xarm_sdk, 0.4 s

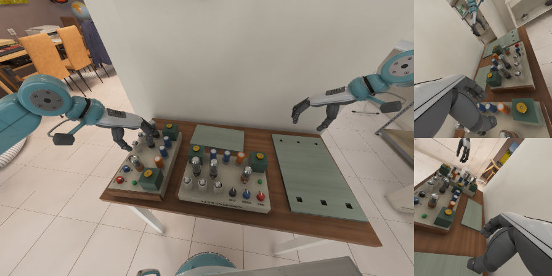R 475 -394 235, -1 0 -100, 67 74 -1, 59, tips 15 10 124, 21 84 126, 4 84 125. L 460 175 215, 1 1 -100, -43 90 0, 45, tips 15 -17 124, 21 -77 125, 4 -77 125. Base. Head -6 47. Camera 145 -9 552, 68 -7 -73, -11 -99 0
right.set_servo_cartesian([474.8, -393.9, 234.5, -179.6, -0.2, 137.9])
right.set_gripper_position(523)
right.move_thumb(15.0, 9.8, 124.4)
right.move_index(20.6, 83.6, 125.7)
right.move_middle(4.0, 84.1, 125.2)
left.set_servo_cartesian([460.0, 174.6, 214.6, 179.9, 0.4, -154.4])
left.set_gripper_position(394)
left.move_thumb(15.4, -17.1, 124.2)
left.move_index(21.1, -76.6, 125.4)
left.move_middle(3.9, -76.6, 125.1)
base.move(0.0, 0.0, 0.0)
head.move(-6.2, 46.5)

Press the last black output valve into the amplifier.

finish()
